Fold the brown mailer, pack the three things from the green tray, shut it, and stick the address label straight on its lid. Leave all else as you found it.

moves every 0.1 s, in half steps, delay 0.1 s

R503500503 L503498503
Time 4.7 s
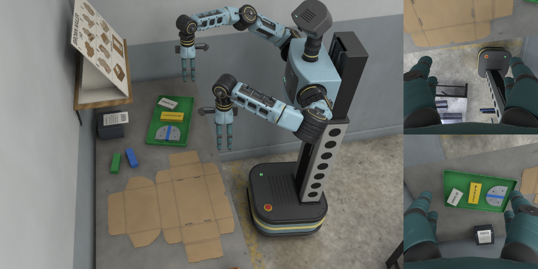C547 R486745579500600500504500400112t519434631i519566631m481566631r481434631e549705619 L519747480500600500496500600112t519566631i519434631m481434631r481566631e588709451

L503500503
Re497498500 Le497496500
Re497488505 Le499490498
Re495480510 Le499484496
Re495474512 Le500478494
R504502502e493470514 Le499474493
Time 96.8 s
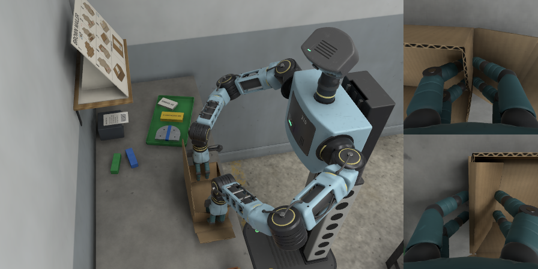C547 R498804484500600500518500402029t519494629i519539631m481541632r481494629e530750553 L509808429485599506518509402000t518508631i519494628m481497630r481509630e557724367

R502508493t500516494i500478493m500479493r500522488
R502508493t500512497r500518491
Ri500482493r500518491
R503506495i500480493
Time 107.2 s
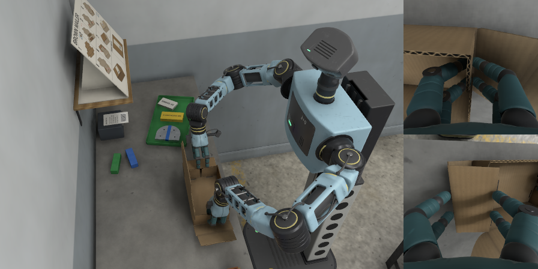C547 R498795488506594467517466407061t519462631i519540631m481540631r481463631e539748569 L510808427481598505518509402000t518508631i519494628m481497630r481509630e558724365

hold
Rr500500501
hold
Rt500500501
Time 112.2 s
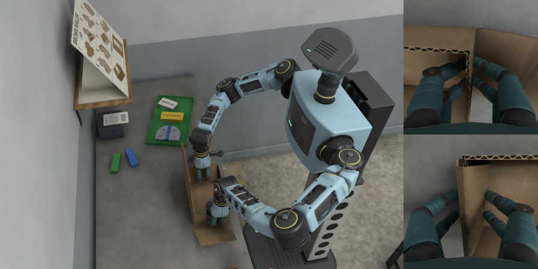C547 R499807479500600500517500401040t519472632i519528631m481529631r481472631e530752549 L510808427483598505518509402000t518508631i519494628m481497630r481509630e558724365

hold
hold
R498500501
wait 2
R498498501m500499500
hold
Rm500498500
Rm500498499
R501498502500500506500t500502499i500498499r500502499
R503494500497500521500t500506499i500492499m500493499r500507499
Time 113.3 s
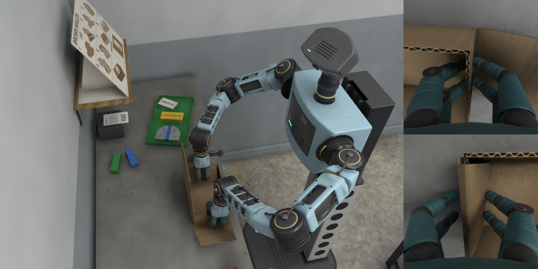C547 R499807480500600500517500401040t519472632i519529631m481528631r481472631e530752549 L510808427483598505518509402000t518508631i519494628m481497630r481509630e558724365

R504486499494500536500t500509497i500487497m500487497r500513497
R507480496491500547500t500511497i500482496m500483496r500516496
R507478496490500553500t500496501i500501500m500502501r500497501
R507480496489500554500t500493502i500507501m500508502
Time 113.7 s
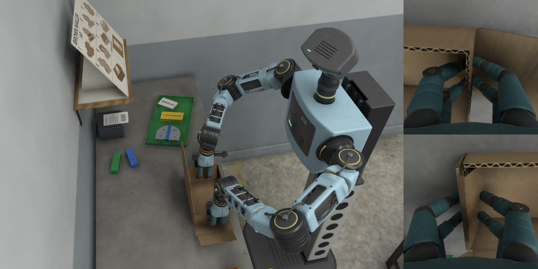C547 R499804479476597496517500401021t519482629i519518629m481517629r481483629e533752555 L510808427483598505518509402000t518508631i519494628m481497630r481509630e558724365

R507478496489500554500i500510502m500511503r500489503
R507478496489498554500i500506501m500505501r500495501
R507480496491500555500
R506480495491500555500
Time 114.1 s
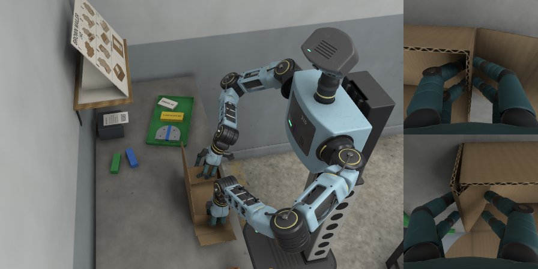C547 R499800479448585491517500401038t519474631i519529631m481526631r481474631e536753560 L510808427483598505518509402000t518508631i519494628m481497630r481509630e558724365

R506480495490500556500
R506480495490498556500i500499500
R506482495490498553500i500498500e515514505
R505486496494500536500i500497500
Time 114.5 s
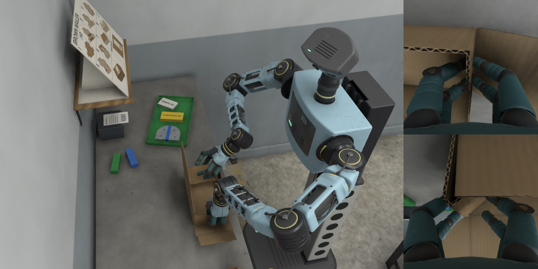C547 R499797478427567487517500402039t519474631i519530631m481526631r481474631e539756561 L510808427483598505518509402000t518508631i519494628m481497630r481509630e558724365

R503492497496500520500i500497500
Ri500497500
Ri500497500
Ri500497500
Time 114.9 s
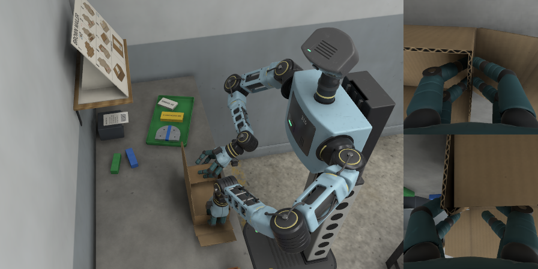C547 R500796478419557485517500402038t519473631i519527632m481526631r481474631e540757561 L510808427483598505518509402000t518508631i519494628m481497630r481509630e558724365

Rm500498500r500501500
R500500500i500499500m500495500r500505500
R500500503
R500500506t500501500m500495500r500505500
R498500507m500495500r500505500
R498500507m500495500r500505500
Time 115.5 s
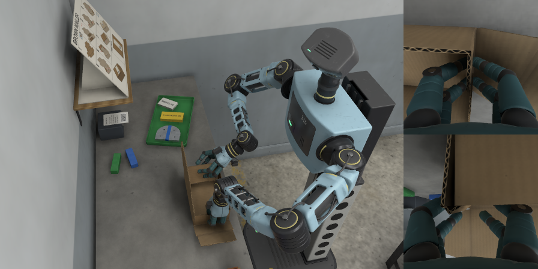C547 R499796478419557485518500402038t519473631i519527632m481521631r481479631e540756562 L510808427483598506518509402000t518508631i519494628m481497630r481509630e558724365

R499500508m500495500r500505500
R499502508m500495500r500505500
R499502508i500498499m500495500r500505500
R499502508i500498499m500495500r500505500
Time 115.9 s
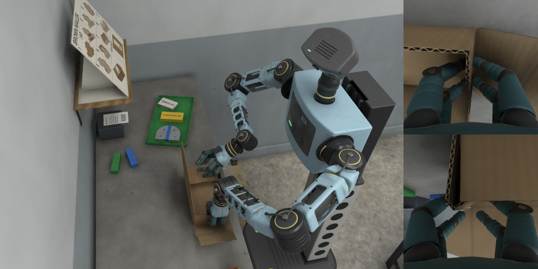C547 R499796479419557485518500402039t519474631i519529632m481516631r481484631e540756563 L510808427483598505518509402000t518508631i519494628m481497630r481509630e558724365

R498500510i500498499m500495500r500505500
Ri500498499m500495500r500505500
Ri500499499m500495500r500505500
Ri500499500m500495500r500505500
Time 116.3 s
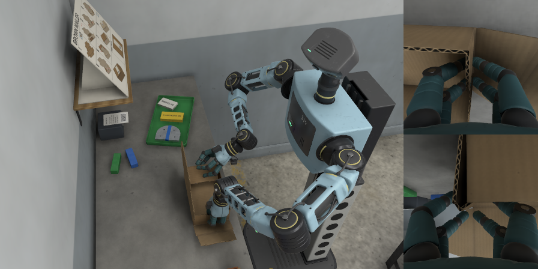C547 R499796480419557485517500402043t519474631i519533631m481510631r481490631e541755564 L510808427483598505518509402000t518508631i519494628m481497630r481509630e558724365

Ri500499500m500495500r500505500
Rt500506499i500491499m500493497r500506497
Ri500489498m500493496r500507496
Rt500506499i500488498m500492496r500507496
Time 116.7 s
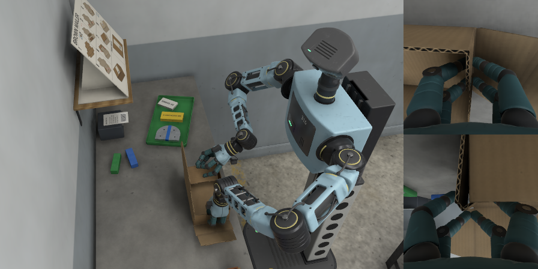C547 R499796481419557485517500402043t519475631i519534631m481507632r481493631e541755564 L510808427483598505518509402000t518508631i519494628m481497630r481509630e558724365

Rt500504499i500489498m500492496r500508496
Rt500503499r500508497
Ri500490499
Rm500491497
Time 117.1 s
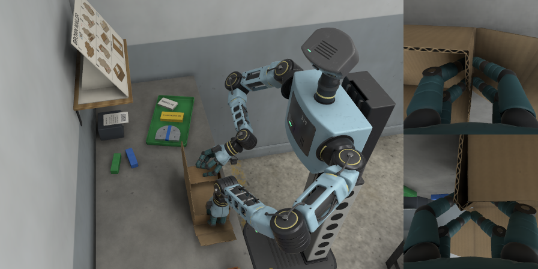C547 R499796480419557485517499402033t519482630i519531631m481506631r481494631e541755564 L510808427483598505518509402000t518508631i519494628m481497630r481509630e558724365

Rt500501500r500509497
hold
R500502503
Rm500491496
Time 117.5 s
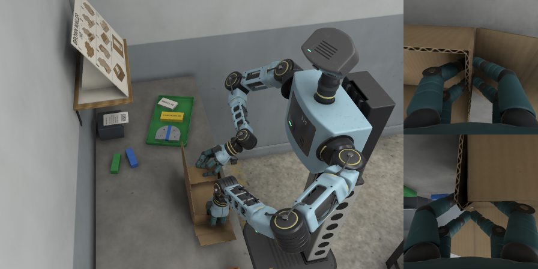C547 R499796480419557485517499402031t519482630i519530631m481506631r481494631e541755564 L510808427483598505518509402000t518508631i519494628m481497630r481509630e558724365

R502502499
R502502496
R502502493
R502504490t500504499i500490498m500488495r500511495
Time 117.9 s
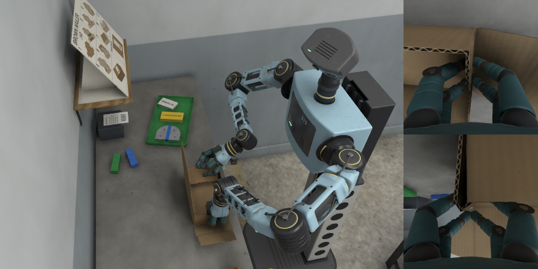C547 R499796480419557485517499402031t519482630i519529631m481506631r481494631e541756564 L510808427483598505518509402000t518508631i519494628m481497630r481509630e558724365

R502508493t500506499i500490498m500487494r500513494
R502512496t500507498i500491498m500486493r500514493
R502514496t500509497i500493498m500484492r500515493
R503516497t500510497i500493498m500482491r500516492
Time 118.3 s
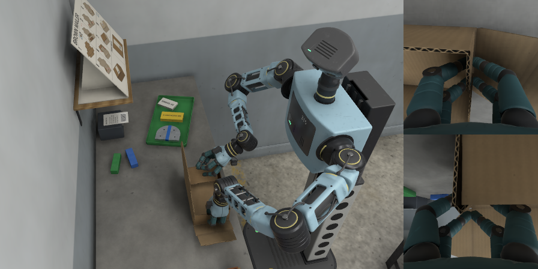C547 R499796479419557486517500402023t518482630i519521630m481506632r481495631e541756563 L510808427483598505518509402000t518508631i519494628m481497630r481509630e558724366

R503518497t500510497m500480491r500516492
R502520499t500510497m500478489r500516492
Rt500509497i500491497m500476487r500517491
Rt501509497i500489496m500473486r500517491
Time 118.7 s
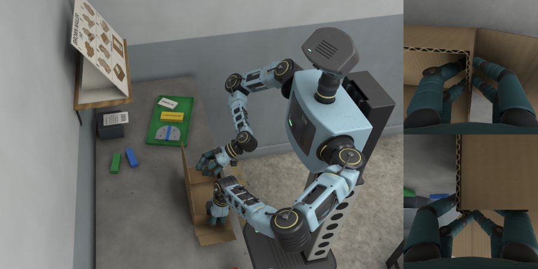C547 R499797479418556486518500402016t518485629i519517629m481509633r481500629e541757562 L510808427482598505518509402000t518508631i519494628m481497630r481509630e558724366

R503512497
R503506497
R503502497i500495498
R503498497 L502508499
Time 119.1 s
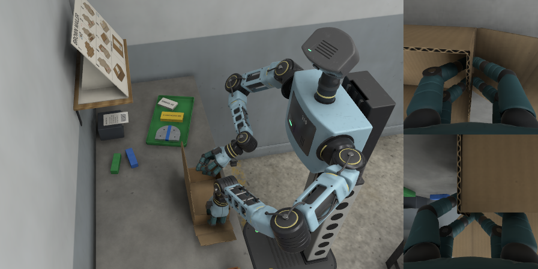C547 R499797479419556486518500402010t518485629i519512627m481510634r481501629e541757562 L510808427483598505518509402000t518508631i519494628m481497630r481509630e558724366

Rt500509497i500495498m500472485r500516491
hold
R505500496i500494498
Rt500509497m500471485
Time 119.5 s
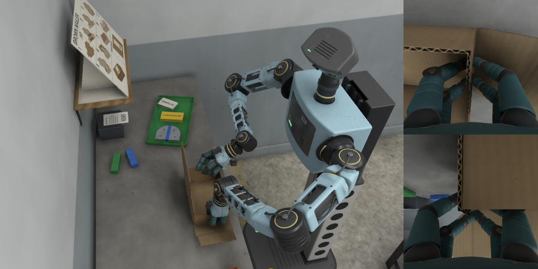C547 R499797479419557486518500402010t518486629i519512627m481510634r481501629e541757563 L510808427483598505518509402000t518508631i519494628m481497630r481509630e558724366

Rr500517491
hold
Rt500510497
R503500497t500517493i500483492m500462475r500527482
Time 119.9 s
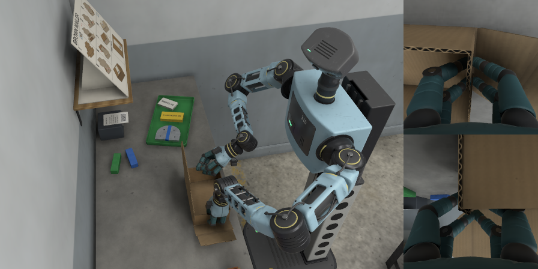C547 R499797479419557486517500402010t518486629i519512628m481509634r481501630e541757563 L510808427483598505518509402000t518508631i519494628m481497630r481509630e558724366

R502500499t500520490i500478488m500457469r500531477
R501500502t500521489i500478487m500456467r500532475
Rt500521489i500481488
R501498502
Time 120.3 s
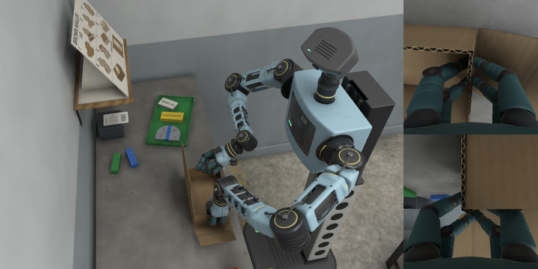C547 R499797480419557486518500402003t518488629i519508626m481510634r481502629e541756563 L510808427483598505518509402000t518508631i519494628m481497630r481509630e558724366

Rt500520490
hold
Rt500519490i500480488m500455466
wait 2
R500504500
R500506500
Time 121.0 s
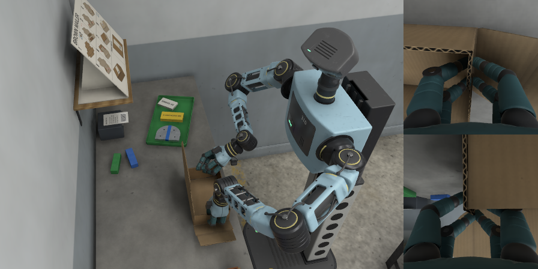C547 R499797480419557485518500402003t518489629i519508627m481510634r481503629e541756563 L510808427483598505518509402000t518508631i519494628m481497630r481509630e558724366

R500510500
R501512502
R501516502
R501518502
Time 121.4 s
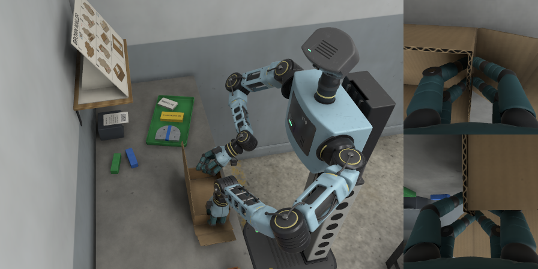C547 R499797480418556485518500402003t518489629i519508627m481510635r481503629e541756564 L510808427482598505518509402000t518508631i519494628m481497630r481509630e558724366

hold
hold
R501518502
hold
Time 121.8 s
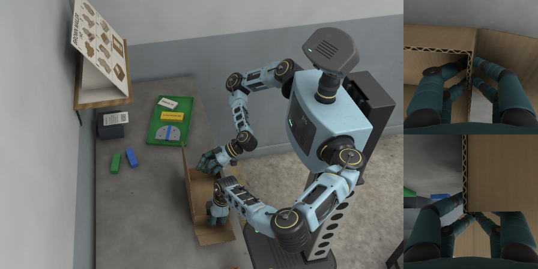C547 R499797480418556485518500402003t518489629i519508627m481510635r481503629e541756564 L510808427482598505518509402000t518508631i519494628m481497630r481509630e558724366

hold
hold
hold
R501520502
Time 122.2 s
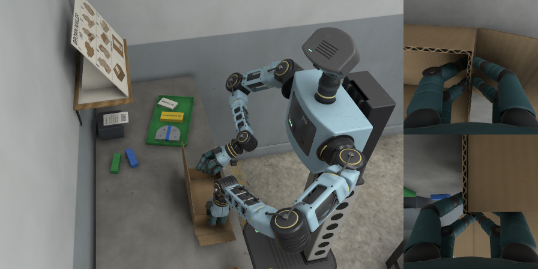C547 R499797480418556485518500402003t518489629i519508627m481510635r481503629e541756564 L510808427482598505518509402000t518508631i519494628m481497630r481509630e558724366

R501522502
R501524502
R501526502
hold
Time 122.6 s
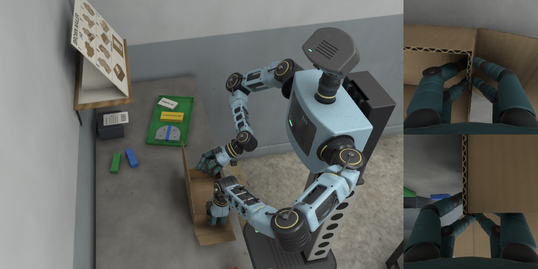C547 R499797480418555485518500402003t518489628i519508627m481510635r481503629e541757563 L510808427482598505518509402000t518508631i519494628m481497630r481509630e558724366

R501526502
hold
hold
hold
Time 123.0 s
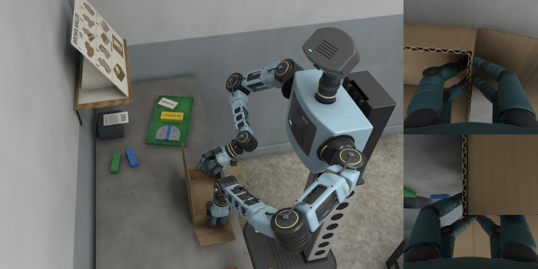C547 R499798480418556485518500402003t518489628i519508627m481510635r481504628e541757563 L510808427482598505518509402000t518508631i519494628m481497630r481509630e558724366

R500518503
R501512502
R501510502
R500506503 L501506502
R498506510 L501506507
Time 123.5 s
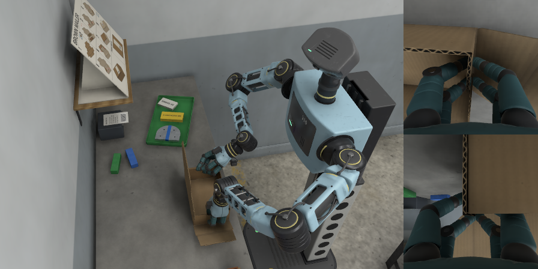C547 R499798480419556485518500402003t518489628i519508627m481510635r481504628e541757564 L510808427483598505518509402000t518508631i519494628m481497630r481509630e558724366

R497506518 L499506517
R493506532 L496506529
R492506543i500477486 L495506541
R492506546 L494506542
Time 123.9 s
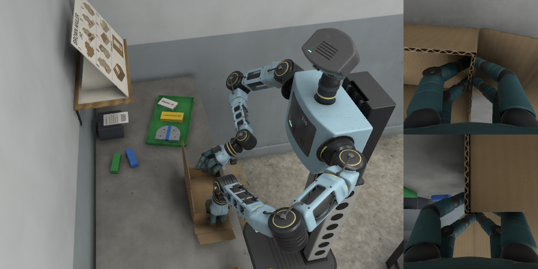C547 R499797482419557485518500402003t518490628i519510627m481510635r481504628e542755566 L509808429483598505518509402000t518508631i519494628m481497630r481509630e557724367

R494506542e509476529 L496506538
R495506528 L498506525
hold
hold
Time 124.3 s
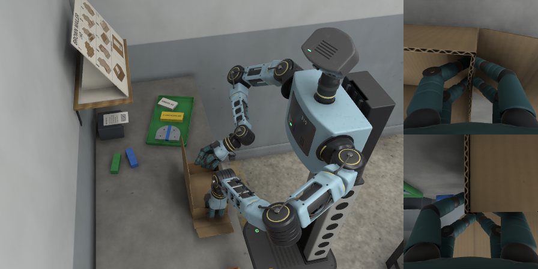C547 R498797488419557485518500402003t518490628i519510627m481510635r481504628e544751571 L508808435483598505518508402000t518508631i519494628m481497630r481509630e553725371

hold
R501504502t501513494i500482490m500463477r500523483 L500504500t500492497i500504499m500531477r500470481
R505502496502502499500t500505498i500494497m500486494r500508495 L500500497t500497499i500501500m500512494r500489495
R505500496t500499500i500501500m500501500r500499500 L502500496t500501500i500499500m500498500r500502500
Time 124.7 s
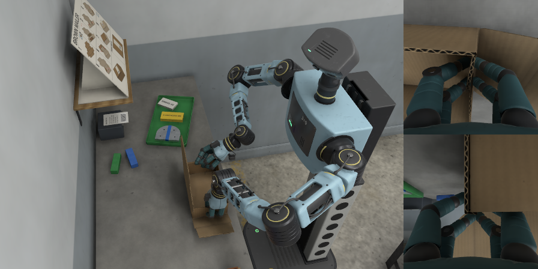C547 R498797488419557485518500402004t518490628i519510627m481511635r481503629e544752571 L509808435483598505518509402000t518507631i519492629m481496631r481509630e553725371

R505496496t500497500i500503500m500503499r500497500 L500498494t500504500i500498499m500496500r500504500
Rt500496500i500505500m500504499r500495500 L502498493t500506500i500496500m500495500r500504500
R503494497t500489501i500513502m500512497r500480502 L503494495t501507500i500492501m500489500r500507500
R503494497t501488502i500512503m500509497r500480502 L503490497i500494502m500491500r500504501
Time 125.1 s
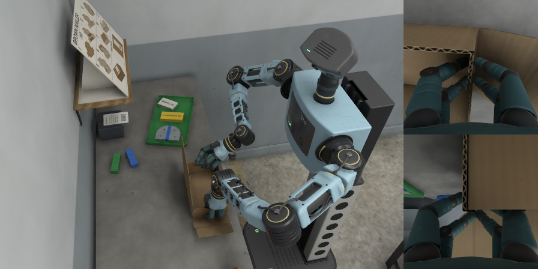C547 R498797488419557486517500401012t518485629i519514627m481515634r481500629e543752570 L508808435483598505518509402007t518512631i519490629m481492631r481513630e554725371

Rt501494502i500506503m500505497r500483502 L502482499
R503496500t501501501i500500502 L500466497
R501498502500500497500m500499499 L501446492503500497500
R500502500504502480500t500502500r500498500 L500424476508502485500
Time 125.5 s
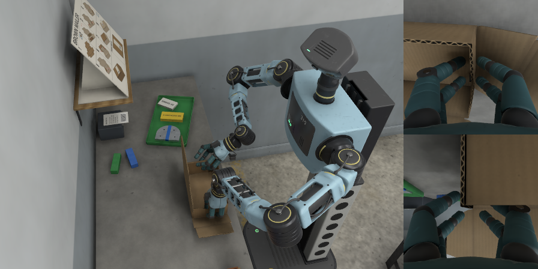C547 R498796487419558486517500401026t519479631i519521631m481522631r481481631e543752570 L508803434483598506518509402016t519516631i519485631m481484631r481517631e555723369

R499508498510502460500m500499500 L500410457518506474500
R499510498514502443500r500499500 L504418428532508476500e562472437
R497510497515502437500e464480473 L511436402545506488500
R499510496515502435500 L518458379552504500500
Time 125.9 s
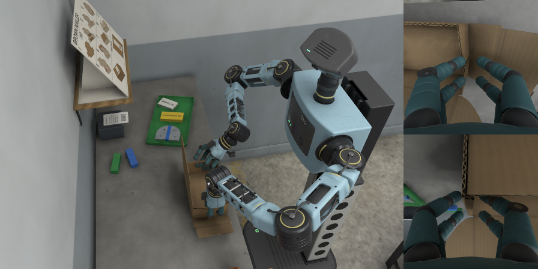C547 R498798488434574491516502401025t519479631i519521631m481521631r481480631e541750569 L509791426494598517517517403016t519516631i519484631m481484631r481516631e560719364

R499510496515502435500 L524474369555502506500
R500512497517502433500i500501500 L526496370553500510500
R499512498517502433500 L524514377552500511500
R496512498515502435500 L520534394549500511500
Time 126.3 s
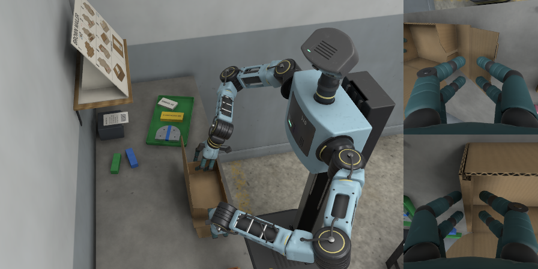C547 R498801487465594499516505401025t519479631i519521631m481521631r481479631e535748563 L512787406492588546515547413016t519516631i519484631m481484631r481516631e581720350

R496514498515502437500 L517546415545500509500
R499526498509502455500 L510558450529500507500
R503536500 L504564483
R503540503 L500564513504500502500
